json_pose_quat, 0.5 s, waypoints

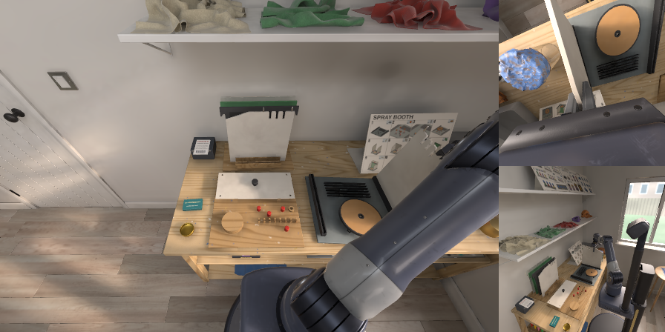R 421 -473 291, 9 1 -100, 4 100 1, 6. Base. Head 0 49. Camera 19 152 786, 66 0 -75, 0 -100 0
{"arm": {"position": [0.421, -0.473, 0.291], "rotation": [0.047, 0.019, 0.999, 0.005], "gripper": 0.006}, "base": [0.000, 0.000, 0.000], "head": [0.001, 0.850]}

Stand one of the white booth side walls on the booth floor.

{"arm": {"position": [0.432, -0.473, 0.279], "rotation": [0.017, 0.019, 1.000, 0.005], "gripper": 0.000}, "base": [0.000, 0.000, 0.001]}
